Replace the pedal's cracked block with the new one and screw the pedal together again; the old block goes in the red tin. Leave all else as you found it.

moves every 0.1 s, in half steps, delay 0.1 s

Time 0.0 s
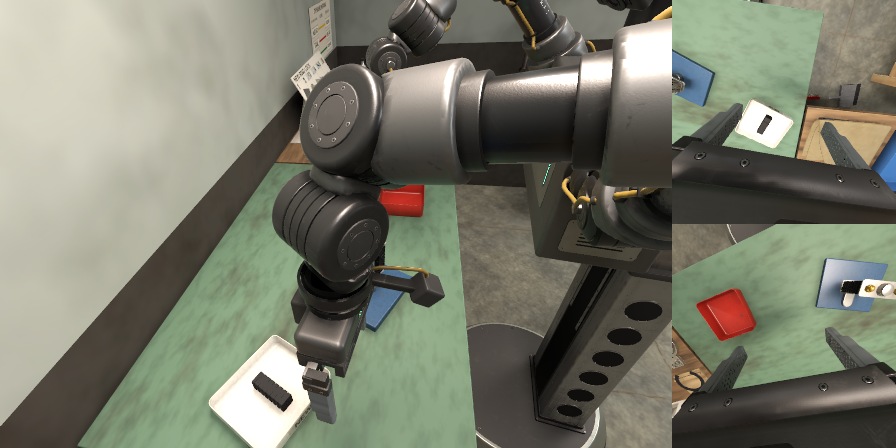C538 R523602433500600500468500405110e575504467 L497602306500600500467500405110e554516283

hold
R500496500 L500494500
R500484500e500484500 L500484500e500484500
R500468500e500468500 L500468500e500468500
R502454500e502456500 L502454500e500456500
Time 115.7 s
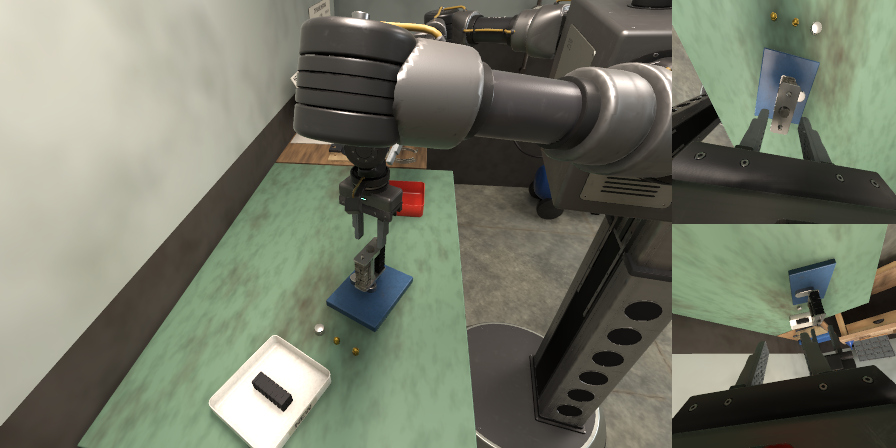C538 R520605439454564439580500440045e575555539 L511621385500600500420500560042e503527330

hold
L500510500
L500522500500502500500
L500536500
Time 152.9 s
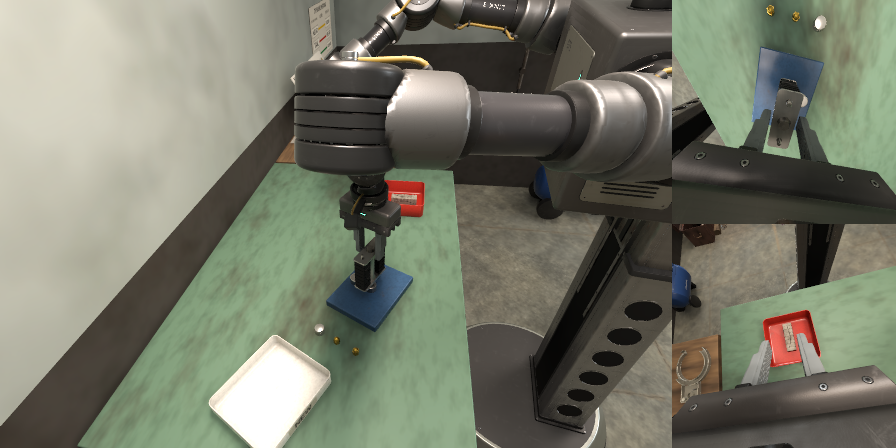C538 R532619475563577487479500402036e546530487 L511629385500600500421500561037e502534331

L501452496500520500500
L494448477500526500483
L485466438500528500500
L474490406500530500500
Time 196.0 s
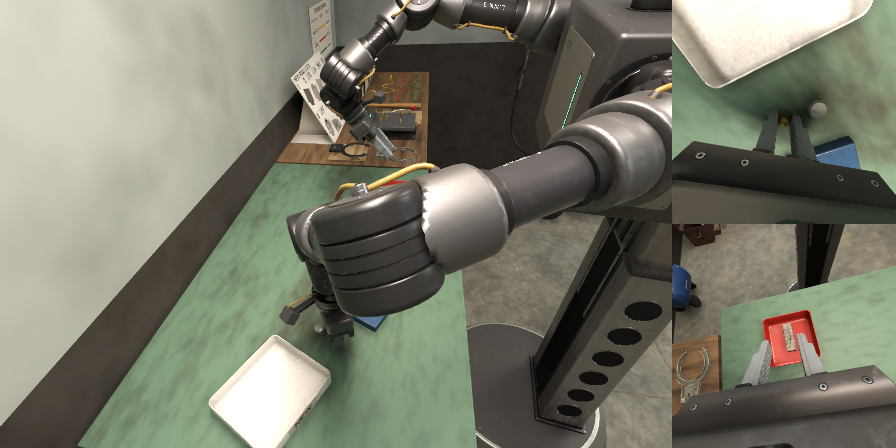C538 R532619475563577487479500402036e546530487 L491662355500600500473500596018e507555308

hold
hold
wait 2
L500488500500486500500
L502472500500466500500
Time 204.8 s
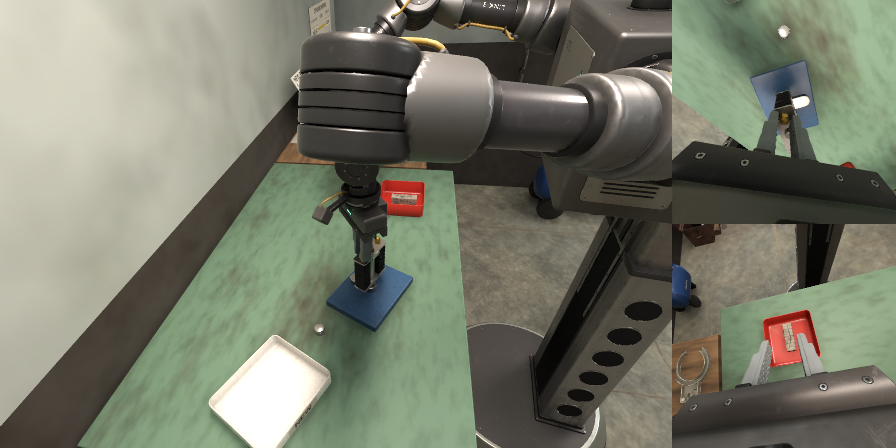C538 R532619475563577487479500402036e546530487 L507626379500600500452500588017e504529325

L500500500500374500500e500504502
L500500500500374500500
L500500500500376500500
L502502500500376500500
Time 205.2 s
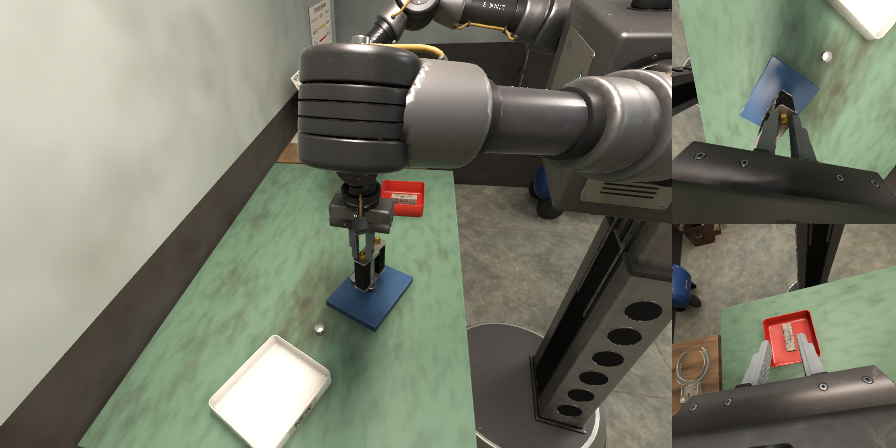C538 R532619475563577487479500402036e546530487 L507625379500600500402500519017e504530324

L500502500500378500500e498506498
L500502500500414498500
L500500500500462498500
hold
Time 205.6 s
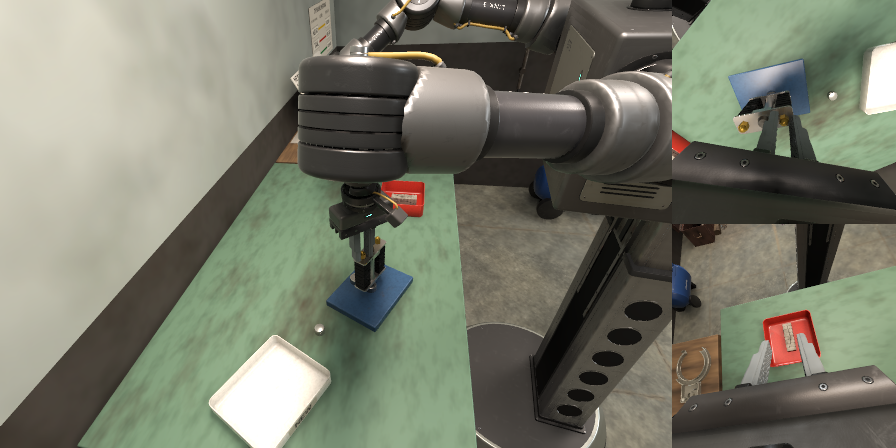C538 R532619475563577487479500402036e546530487 L507626379500600500413500451017e503532324

hold
L500500500500502500483
hold
hold
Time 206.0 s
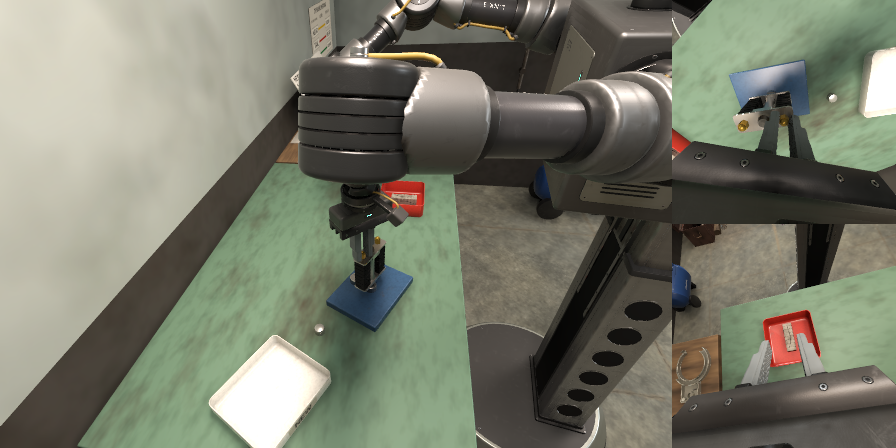C538 R532619475563577487479500402036e546530487 L507626379500600500413501451012e503532323

hold
L502500500500502500500
L502500500500538500500
L502500500500586500500
L502500500500616500500e501490506
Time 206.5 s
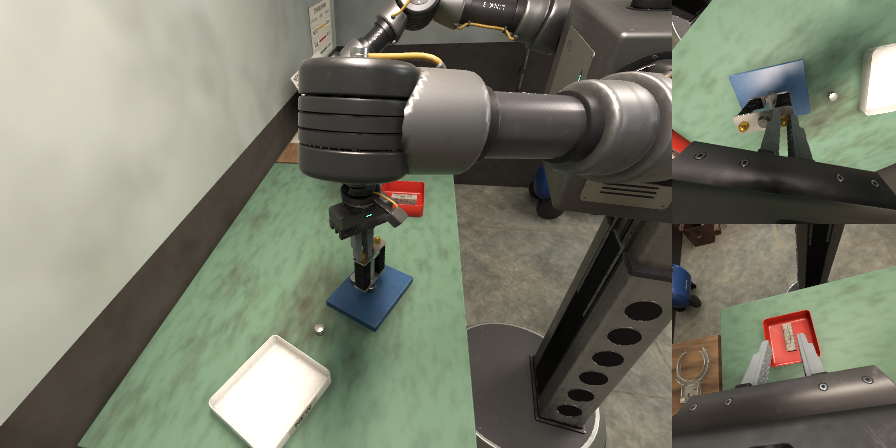C538 R532619475563577487479500402036e546530487 L507626379500600500409500459011e503532323

L502500500500624502500
L502500500500624502500
L502500500500624500500e501492504
L502500500500624500500
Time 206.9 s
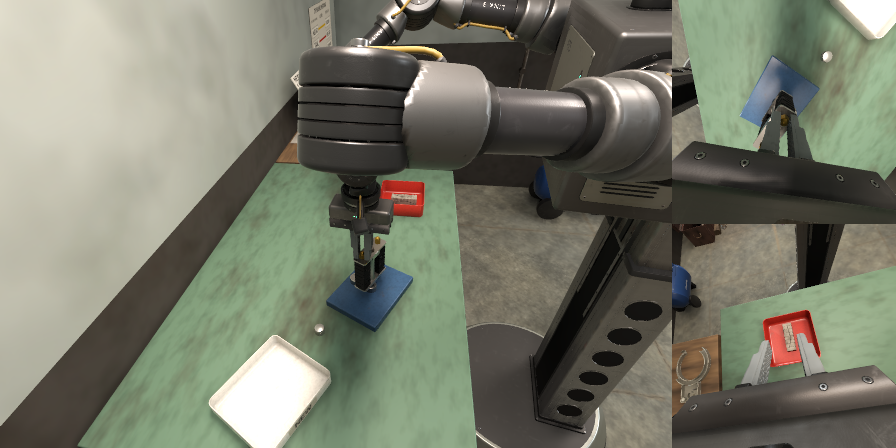C538 R532619475563577487479500402036e546530487 L506626379500600500408500540011e504531324

L502500500500626500500
L502500500500626500500e501492504
L502500500500624500500
L502500500500624500500
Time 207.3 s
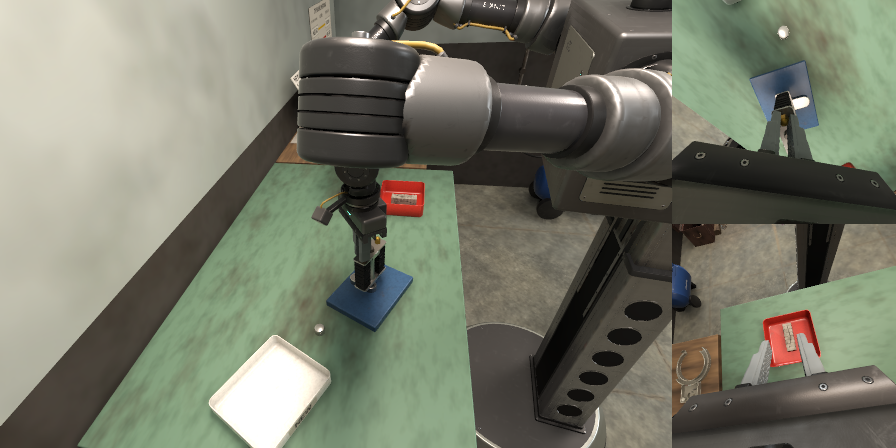C538 R532619475563577487479500402036e546530487 L506626379500600500472500596011e504529325

L502500500500624500500e501492504
L502500500500624500500
L502500500500624500500
L502500500500624500500e501492504
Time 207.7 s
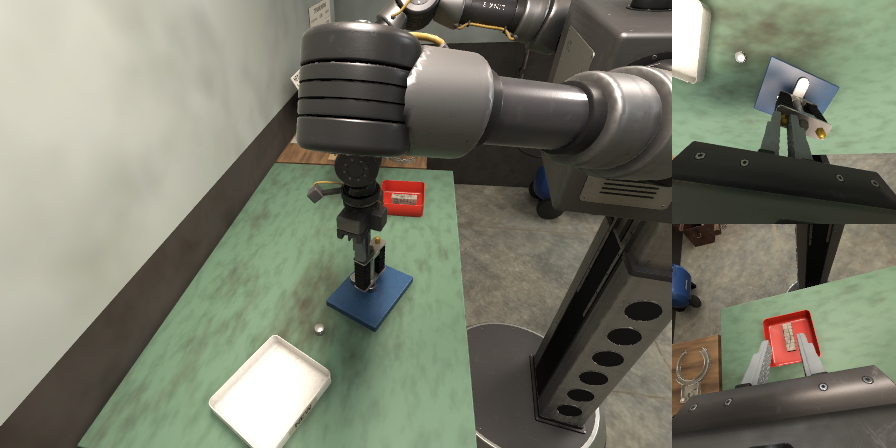C538 R532619475563577487479500402036e546530487 L506626379500600500555500584011e504528325

L502500500500624500500
L502502500500624500500
L502502500500624500500e501490504
L502502500500624500500
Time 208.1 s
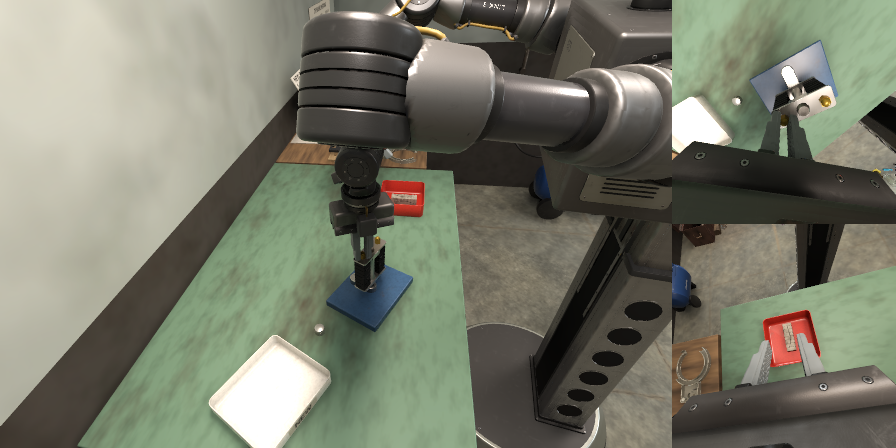C538 R532619475563577487479500402036e546530486 L506626379500600500599500511011e504526326

L502502500500626500500
L502502500500626500500
L502502500500624500500e501492504
L502502500500624500500
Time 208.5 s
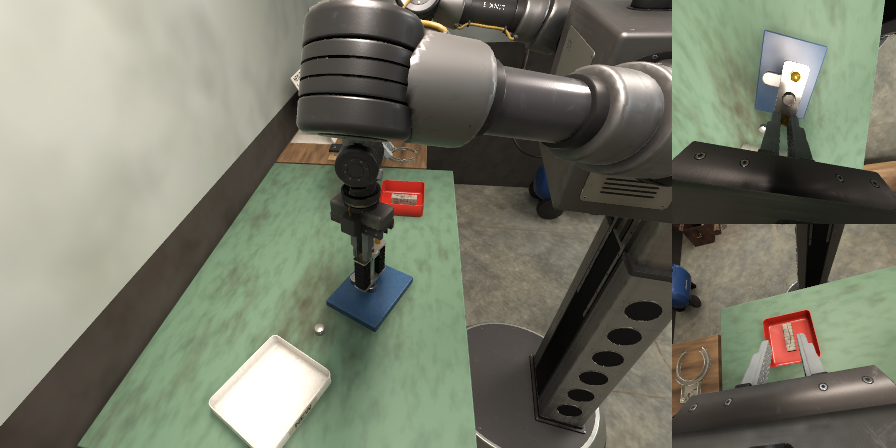C538 R532619475563577487479500402036e546530486 L507626379500600500573500431011e505525327

L500502500500620500500
L500502500500586500500
L500502500500538500500
hold
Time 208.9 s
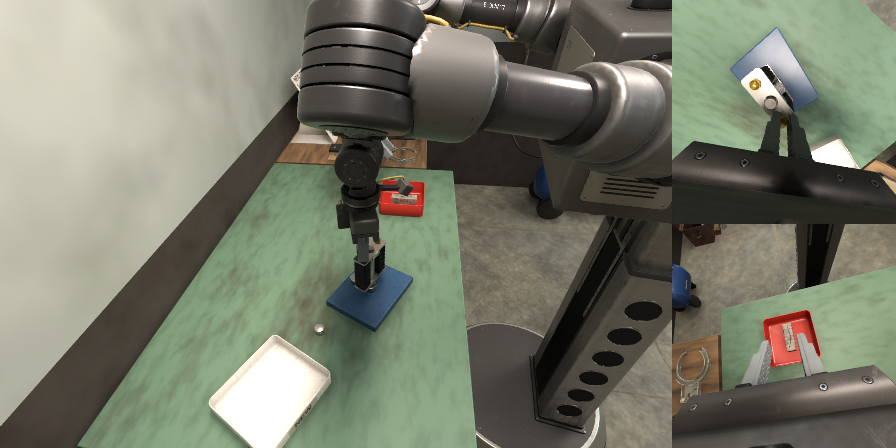C538 R532619475563577487479500402036e546530486 L507626379500600501503501400011e505523327

hold
L500500500500500500510
L500500500500500500506
hold
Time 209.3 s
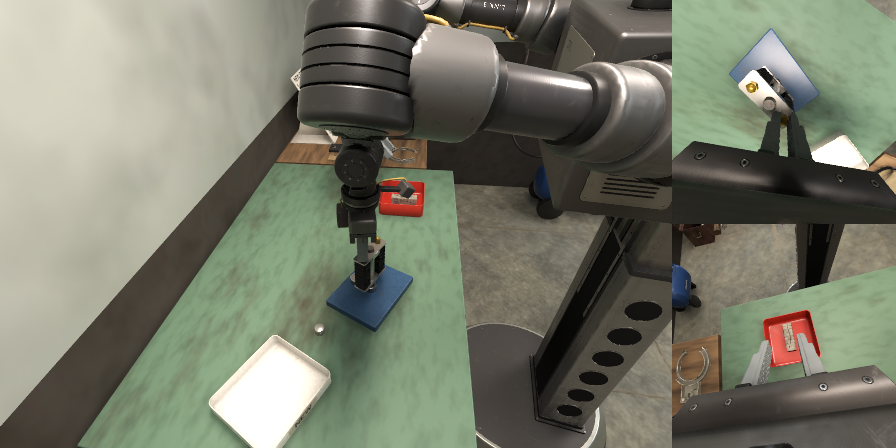C538 R532619475563577487479500402036e546530487 L507626379500600501499501400012e505523327

hold
L500500500500496500500
L502498500500460500500e501496504
L500496500500414500500
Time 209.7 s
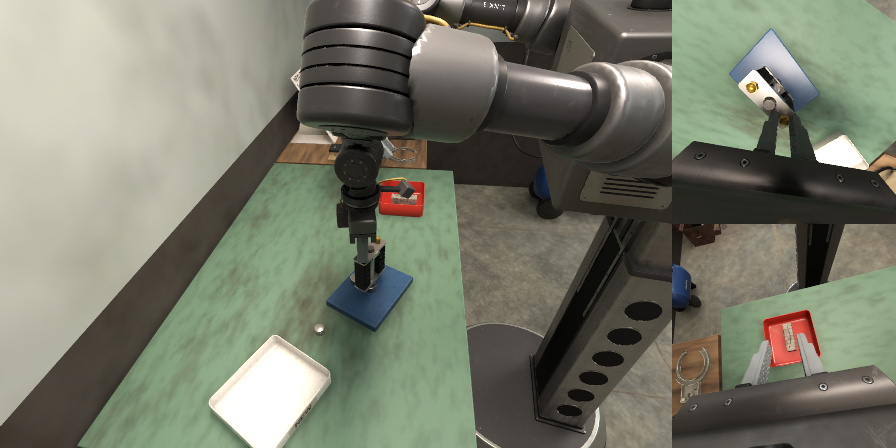C538 R532619475563577487479500402036e546530487 L507626379500600501500501400017e505524327

L500496500500384500500
L500496500500376500500e500504500
L502498500500376500500
L502498500500374500500
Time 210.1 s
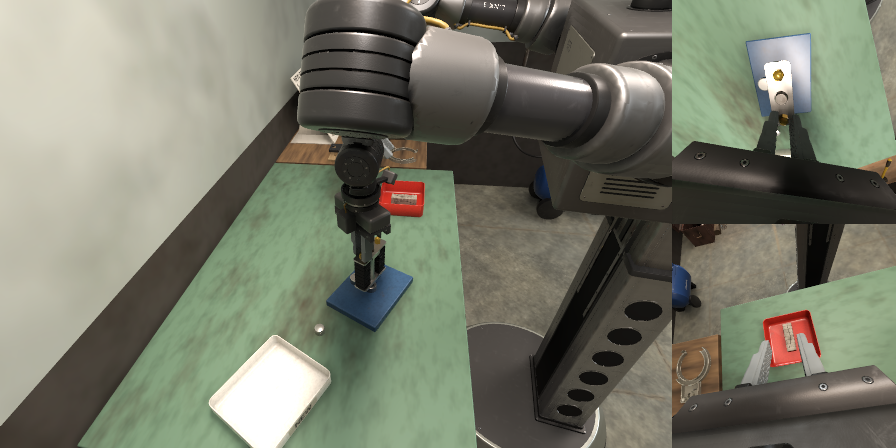C538 R532619475563577487479500402036e546530487 L507626379500600500564500423017e505524327

L502500500500374500500
L500500500500376500500e498506498
L500500500500376500500
L500500500500374500500
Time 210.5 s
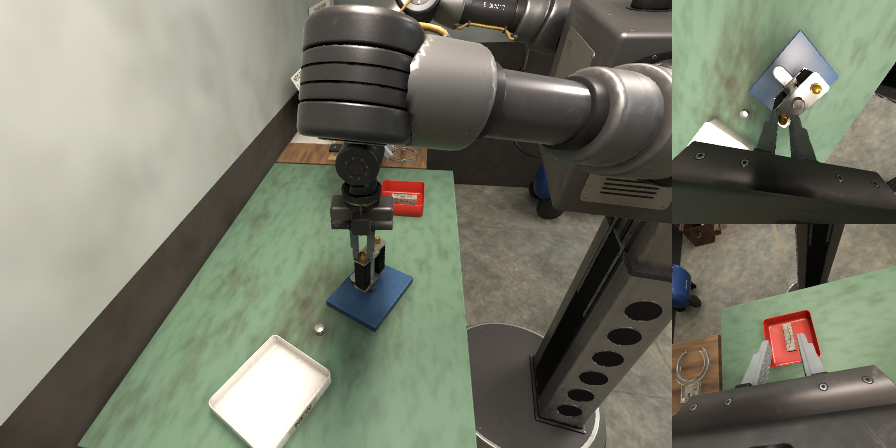C538 R532619475563577487479500402036e546530487 L507625379500600500600500500017e504525326

L500500500500376500500e499506496
L500498500500378500500
L500498500500378500500
L500500500500374500500e499508496
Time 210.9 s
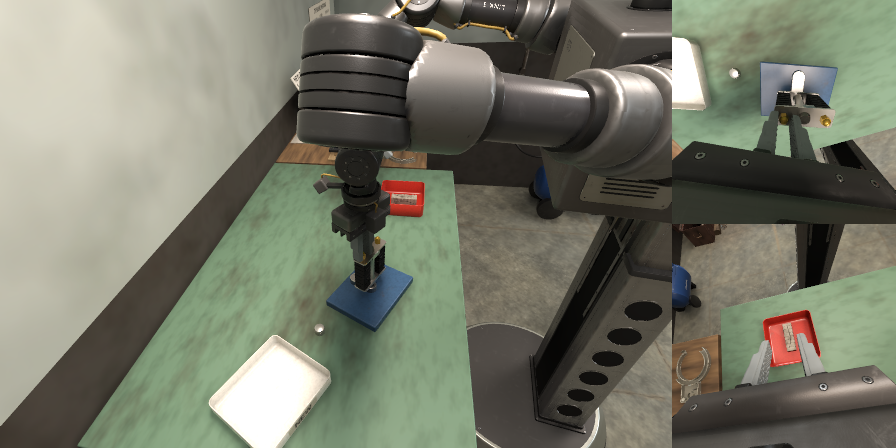C538 R532619475563577487479500402036e546530487 L507625379500600500564500577017e504527325

L500500500500374500500
L500500500500376500500
L502500500500376500500e500504502
L500500500500376500500
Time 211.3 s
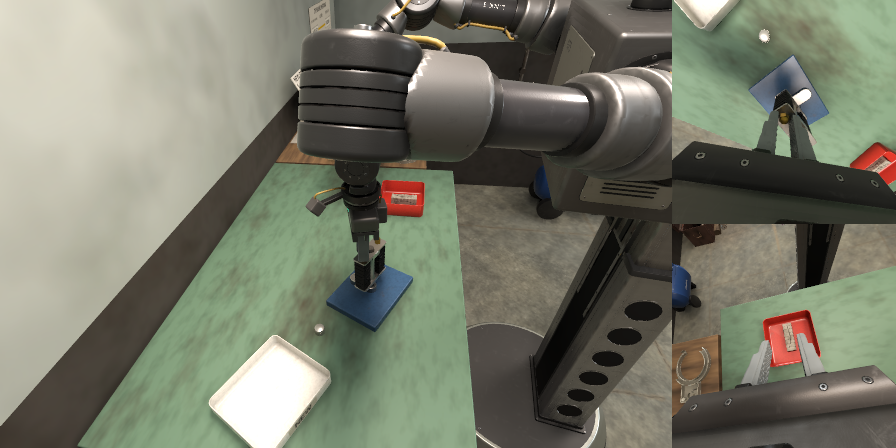C538 R532619475563577487479500402036e546530487 L507625379500600500482500598017e504529324

L500498500500374500500
L500500500500376500500
L500500500500376500500e498506498
L500502500500376500500
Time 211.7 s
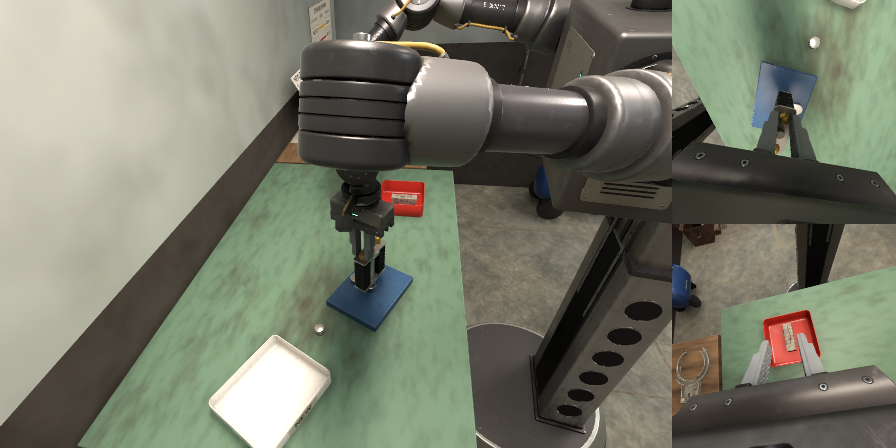C538 R532619475563577487479500402036e546530487 L507625379500600500413500549017e504530324

L500502500500376500500e500502502
L502504500500378498500
L502502500500414500500
L500502500500460500500
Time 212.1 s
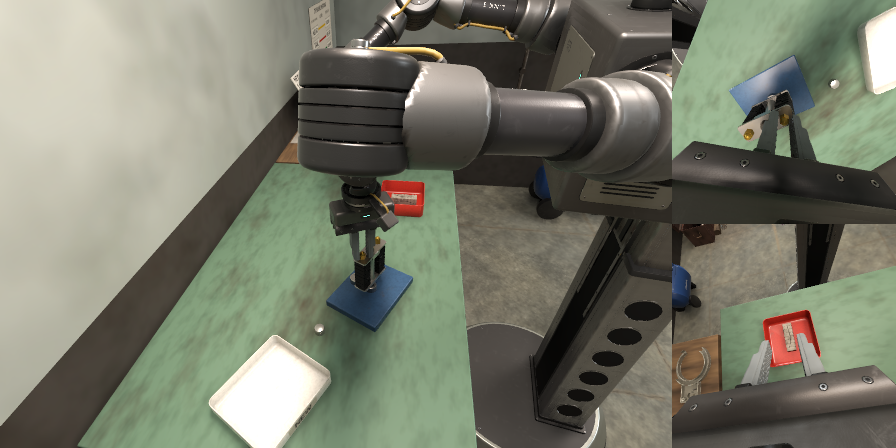C538 R532619475563577487479500402036e546530487 L507626379500600500406500466017e504531324

hold
hold
hold
L500500502500502500483
hold
